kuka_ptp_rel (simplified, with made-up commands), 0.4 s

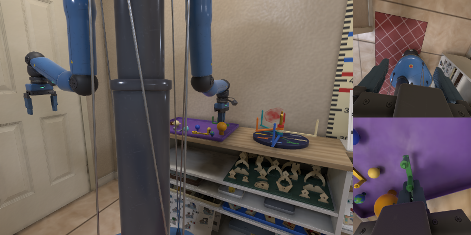R joints 38 5 87 0 -91 -78, 393 -473 56, 0 0 -100, 64 -77 0, 9. L joints 53 -5 119 1 -112 -3, 279 451 186, 2 3 -100, 76 -65 0, 94. Torso joints 768. Base. Camera -702 -29 339, 97 -15 -21, -15 -99 -1

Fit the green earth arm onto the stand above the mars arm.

R: PTP_REL {A1 6.25, A2 0.52, A3 16.70, A4 0.24, A5 -17.33, A6 20.39}
R: GRIP(0.0)
L: PTP_REL {A1 -0.08, A2 -0.05, A3 0.10, A4 -0.03, A5 -0.03, A6 0.07}
